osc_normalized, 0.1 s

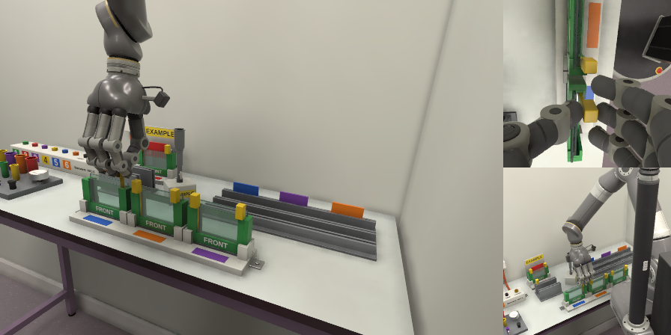R 409 227 139, -15 -8 -99, -94 -28 17, 11, tips 0 -16 175, 30 12 177, 0 18 178, -30 13 177. Camera 120 -325 328, 76 58 -30, 62 -78 7

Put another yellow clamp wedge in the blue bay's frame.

[-0.002, 0.000, -0.032, 0.000, 0.000, 0.000, 1.00, 0.000, 0.000, 0.000, 0.000, 0.000, 0.000, 0.000, 0.000, 0.000, 0.000, 0.000, 0.000]
